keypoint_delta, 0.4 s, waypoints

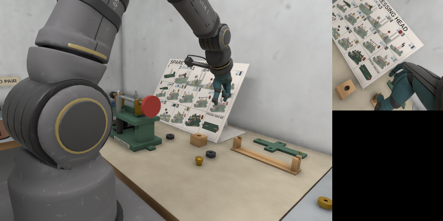R 173 149 676, 0 100 0, 61 0 79, 34, tips 13 7 94, 13 71 94, 5 37 63. Base. Camera 1117, 1 25 97, 100 -3 0

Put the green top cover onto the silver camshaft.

R623530503479500523524501475t500499500i500500500m500500500 B500500500
